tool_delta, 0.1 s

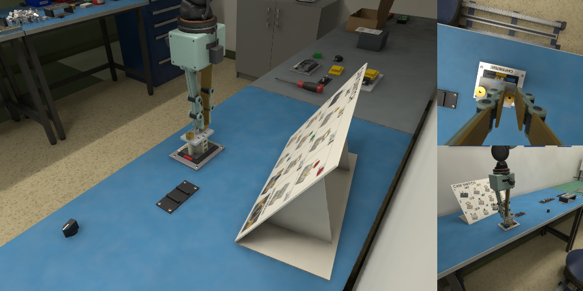R -49 450 742, 0 100 0, 54 0 84, 20. Base. Camera 553, 0 59 81, 100 1 0

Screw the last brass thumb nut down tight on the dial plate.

R500501500500500510496 B500500500
